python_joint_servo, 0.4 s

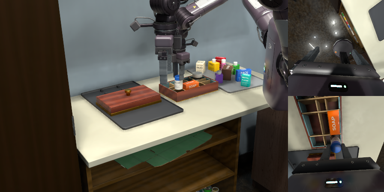R joints -35 135 23 105 -60 28 94, 472 -341 117, 0 0 -100, -66 75 0, 35. L joints 159 27 -140 96 -81 55 135, 463 228 330, 0 0 -100, 0 -100 0, 110. Torso joints 702. Base. Camera 345 1234 682, 17 -91 -39, -99 -17 -4
right.servo_j([-0.611, 2.349, 0.405, 1.837, -1.048, 0.496, 1.647])
right.gripper.move(0.035)
left.servo_j([2.774, 0.476, -2.450, 1.672, -1.412, 0.969, 2.362])
left.gripper.move(0.110)
torso.move(0.702)
base.move(0.000, 0.000, 0.000)

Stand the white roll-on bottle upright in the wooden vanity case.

right.servo_j([-0.709, 2.338, 0.400, 1.837, -0.975, 0.416, 1.671])
right.gripper.move(0.034)
